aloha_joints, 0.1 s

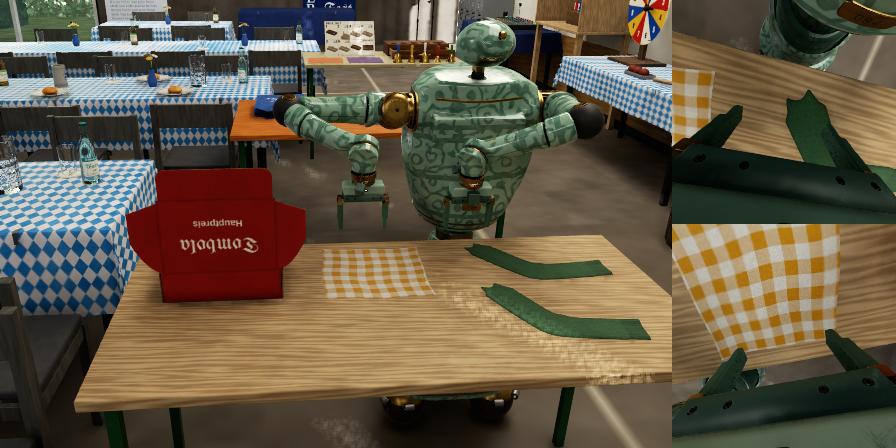R joints 28 94 -32 140 109 -93 77, 311 -359 889, 0 0 -100, 0 -100 0, 110. L joints 110 -3 -111 114 117 -77 135, 287 -55 870, -8 0 -100, 0 100 0, 110. Torso joints 272. Base. Camera 1887 -574 1582, -91 8 -40, 9 100 0
[1.914, -0.058, -1.930, 1.991, 2.035, -1.344, 2.365, 1.00, 0.483, 1.636, -0.560, 2.446, 1.899, -1.625, 1.349, 1.00, 0.272, 0.000, 0.000, 0.000]

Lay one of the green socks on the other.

[1.925, 0.054, -1.968, 2.027, 1.959, -1.343, 2.311, 0.64, 0.519, 1.428, -0.527, 2.429, 1.929, -1.815, 1.270, 0.64, 0.272, 0.000, 0.000, 0.000]
